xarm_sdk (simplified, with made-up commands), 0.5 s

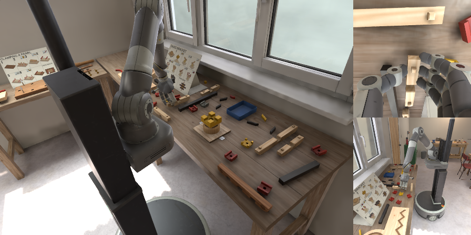R 478 370 54, 16 1 -99, 17 99 4, 18, tips 0 -20 175, 30 22 178, 0 22 178, -30 21 178. Base. Camera -184 -590 754, 47 66 -58, 76 -64 -11
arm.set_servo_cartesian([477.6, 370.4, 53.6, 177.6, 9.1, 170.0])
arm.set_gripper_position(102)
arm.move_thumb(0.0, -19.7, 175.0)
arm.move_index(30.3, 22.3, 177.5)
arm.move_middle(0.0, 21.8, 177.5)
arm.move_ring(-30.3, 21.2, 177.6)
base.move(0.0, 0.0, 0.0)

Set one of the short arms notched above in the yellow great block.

arm.set_servo_cartesian([479.8, 304.9, 113.1, 177.4, 9.2, 150.8])
arm.set_gripper_position(20)
arm.move_thumb(0.0, 0.7, 165.8)
arm.move_index(30.3, 9.6, 173.6)
arm.move_middle(0.0, 10.3, 173.7)
arm.move_ring(-30.3, 9.5, 173.8)
base.move(0.1, 0.0, 0.0)
